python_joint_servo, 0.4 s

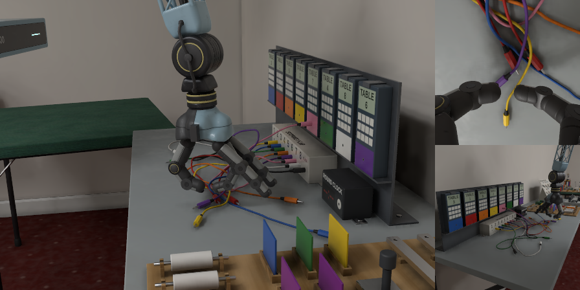R joints 20 54 1 110 -2 13 -3, 638 -200 37, 5 -1 -100, 97 -24 5, 16, tips 0 -21 158, 30 125 157, 0 18 160, -30 124 157. Torso joints 628. Base. Camera 705 -1193 411, -5 96 -27, 100 4 -3
arm.servo_j([0.348, 0.946, 0.017, 1.918, -0.040, 0.230, -0.058])
arm.gripper.move(0.016)
arm.move_thumb(0.000, -0.021, 0.158)
arm.move_index(0.030, 0.125, 0.157)
arm.move_middle(0.000, 0.018, 0.160)
arm.move_ring(-0.030, 0.124, 0.157)
torso.move(0.628)
base.move(0.000, 0.000, 0.000)

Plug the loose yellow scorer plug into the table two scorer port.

arm.servo_j([0.449, 0.934, 0.041, 1.906, -0.078, 0.249, -0.136])
arm.move_middle(0.000, 0.019, 0.160)
arm.move_ring(-0.030, 0.125, 0.157)
